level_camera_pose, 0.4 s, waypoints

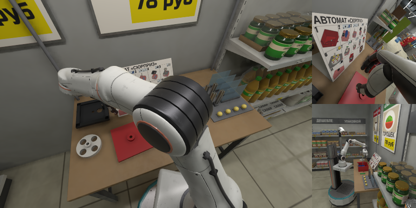R -177 562 437, 1 100 -1, 88 0 48, 54, tips 21 28 176, 33 104 178, 9 104 178, -14 57 94, -30 55 85. Base. Camera 722, 0 77 64, 100 0 0
R456641359501600499588500548054t500500500i500500500m500500500r500500500l500500500 B500500500

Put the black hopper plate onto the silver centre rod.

R437647361500600500555500584054l501500500
